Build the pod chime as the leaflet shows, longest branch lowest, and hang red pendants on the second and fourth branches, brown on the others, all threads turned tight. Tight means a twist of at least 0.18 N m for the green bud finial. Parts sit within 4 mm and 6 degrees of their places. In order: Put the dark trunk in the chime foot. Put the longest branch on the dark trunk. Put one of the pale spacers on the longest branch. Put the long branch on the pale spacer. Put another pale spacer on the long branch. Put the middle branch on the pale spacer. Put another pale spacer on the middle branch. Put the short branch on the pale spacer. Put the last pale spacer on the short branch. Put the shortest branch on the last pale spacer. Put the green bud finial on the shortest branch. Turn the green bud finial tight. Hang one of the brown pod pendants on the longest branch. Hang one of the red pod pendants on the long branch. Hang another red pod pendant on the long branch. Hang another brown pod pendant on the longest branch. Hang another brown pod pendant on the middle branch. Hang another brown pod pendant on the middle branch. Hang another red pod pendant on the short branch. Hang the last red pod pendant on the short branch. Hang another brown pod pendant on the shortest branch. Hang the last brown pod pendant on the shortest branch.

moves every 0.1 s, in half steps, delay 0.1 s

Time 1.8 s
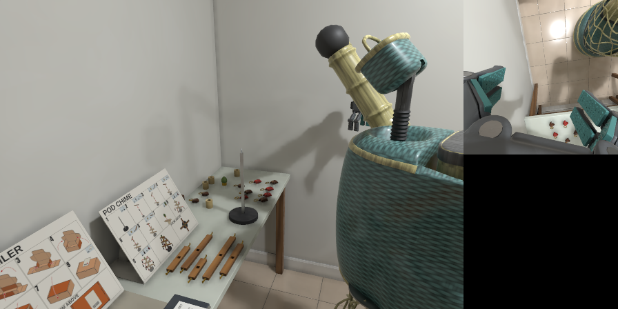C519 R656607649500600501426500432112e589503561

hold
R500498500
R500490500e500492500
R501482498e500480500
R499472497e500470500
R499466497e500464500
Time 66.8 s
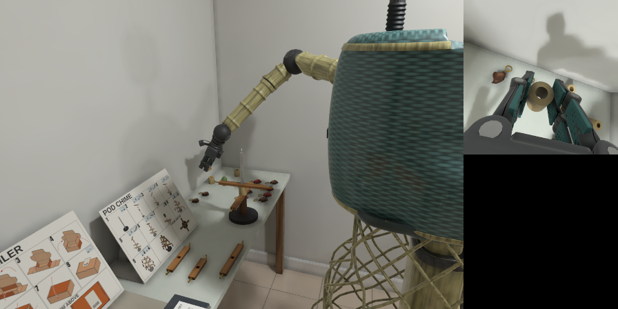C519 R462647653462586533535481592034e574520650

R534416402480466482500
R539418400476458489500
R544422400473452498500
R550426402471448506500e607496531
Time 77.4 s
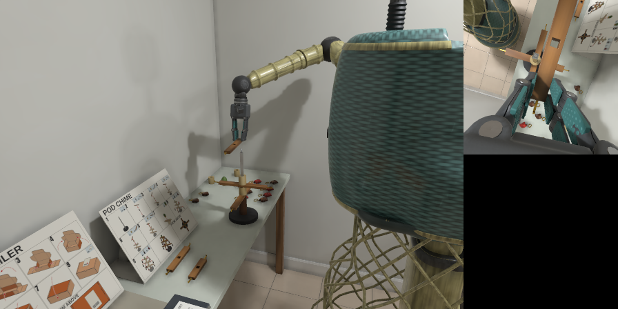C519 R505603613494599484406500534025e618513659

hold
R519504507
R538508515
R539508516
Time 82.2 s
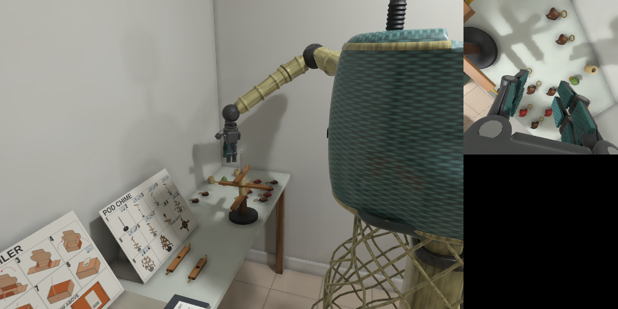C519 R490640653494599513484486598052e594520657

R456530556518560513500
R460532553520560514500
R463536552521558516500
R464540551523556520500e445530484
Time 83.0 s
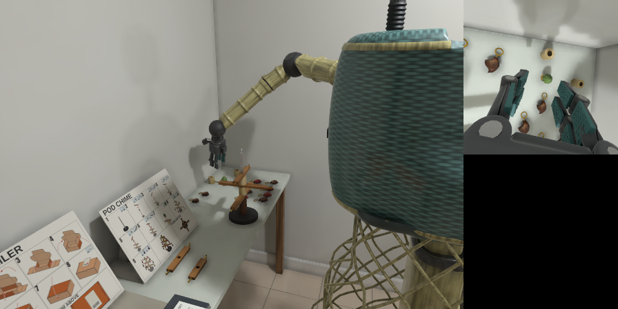C519 R474656676495588546567469567052e570532650

R473554535529550530500
R474556533529548533500
R475558532528544535500
R478556531528540535500
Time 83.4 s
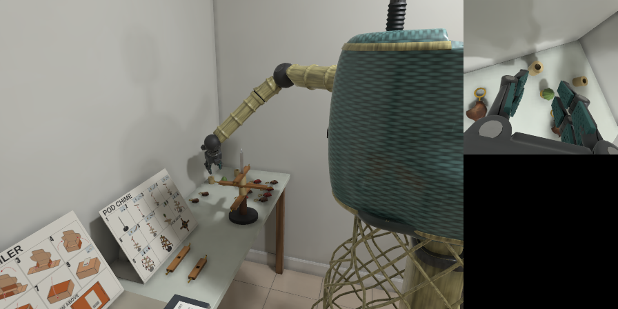C519 R468668684496576565592478532052e558545644

R480550527528536535500
R481540521521526531500
R485528514515518522500
R493512508
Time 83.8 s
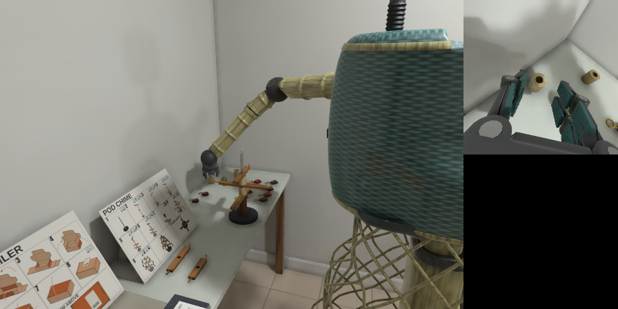C519 R463677690497563577600497507052e551558637

R498502499502502504500
R503498499
hold
hold
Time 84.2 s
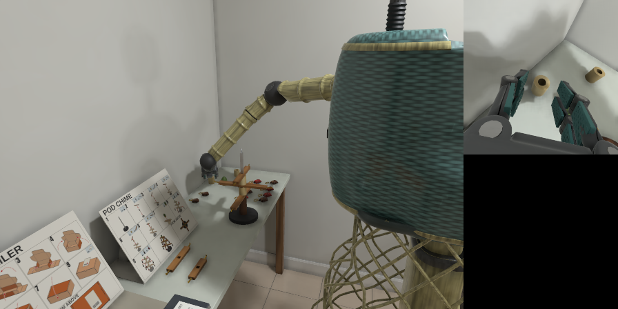C519 R463678690497562579600500504052e551559637

hold
R502518517
R503536534
R502546540
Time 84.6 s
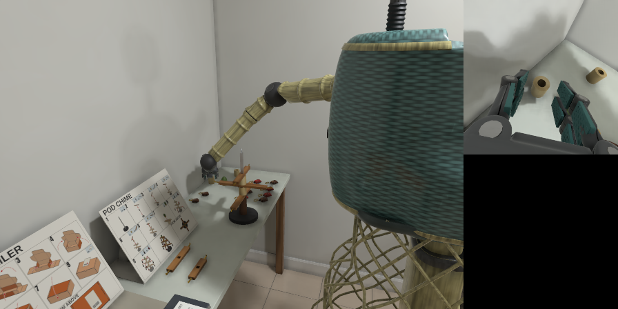C519 R463682694497562579600500504052e550563636

R500540539
R501530531
R500520521
R498510511
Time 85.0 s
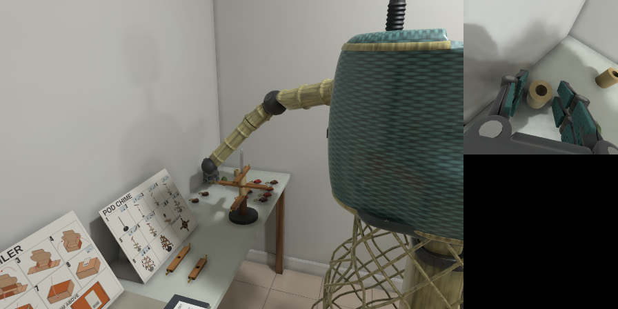C519 R463689701497562579600500504052e549570633

hold
hold
R500498500502500501460
R500498500502500501460
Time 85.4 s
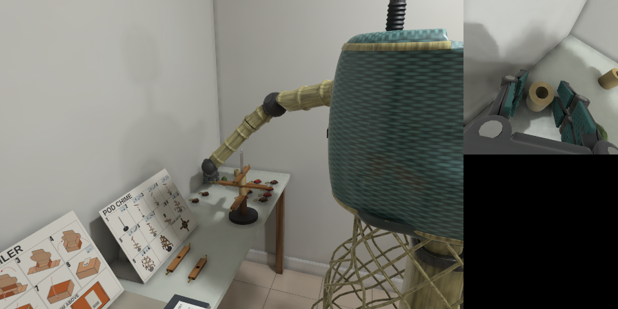C519 R463690702496561579600500505050e549571632

R500498500500500500460
R500498500500500500466
hold
hold
R501474498
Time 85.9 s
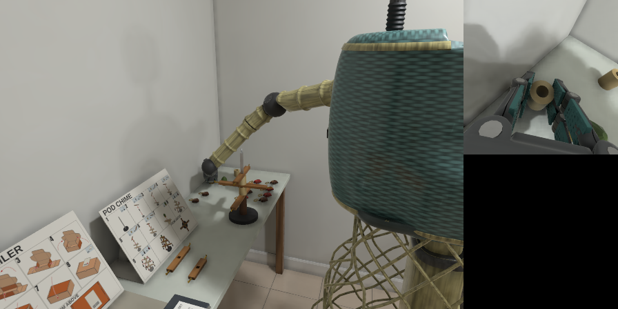C519 R463690702496561579600500505032e549571633

R500450496
R506440485498500499500
R512446468498498499500
R521438448498498499500
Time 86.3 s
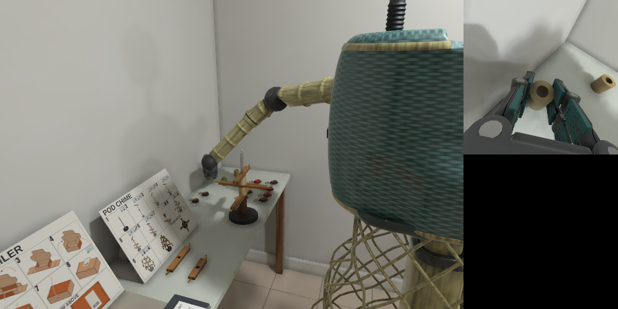C519 R464680700496562579600500505032e552560638

R530428427498496499500
R536416417497496501500
R538414411497496501500
R537414408497498498500
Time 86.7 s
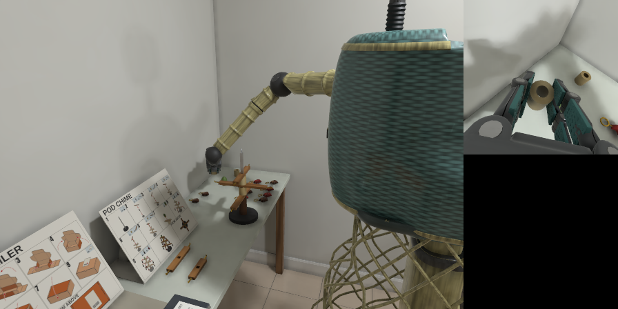C519 R470665684493563578600501509032e562543646

R537416408497498498500
R537414408497496498500
R539414409497496498500
R539414409497496498500
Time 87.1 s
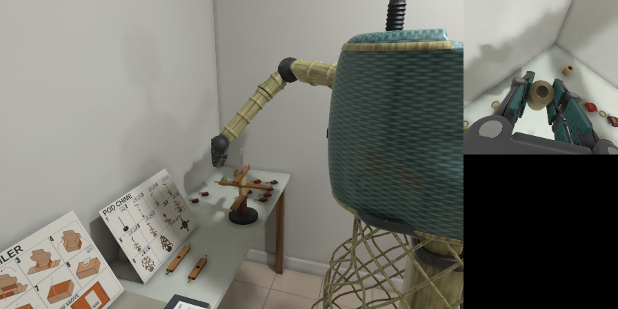C519 R478647665490565576599501512032e571529650

R537416408
R537416408498498499500
R538418406498496499500
R539420405498496499500
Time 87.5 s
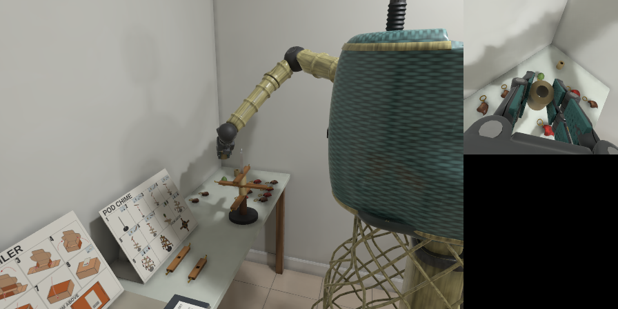C519 R487629645488566574599501515032e578518651

R540422403501496498500
R541426401504496500500
R541430401507496500500
R542434404507496500500
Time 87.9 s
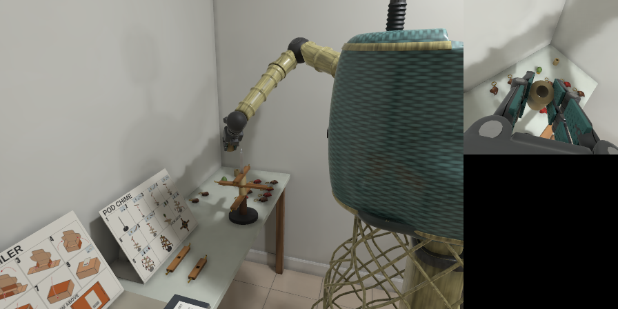C519 R496613625485565574598501519032e578509650

R539440409507496500500
R532454428505498499500
R520468449505498499500
R508484474
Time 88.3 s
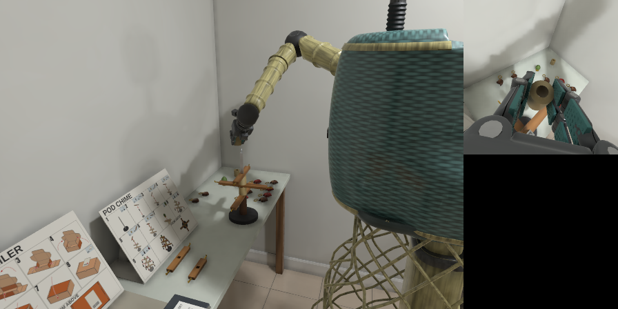C519 R503601608483562577598500522032e573503646

R502496492
hold
hold
R504504472
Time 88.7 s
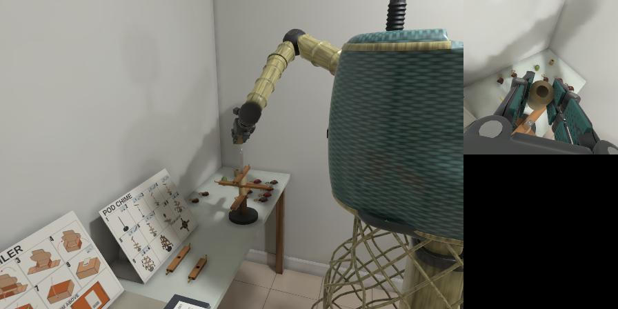C519 R504600606483561577598500522032e573503646

R510510450498500499500
R508520454
R503528474
R503534490
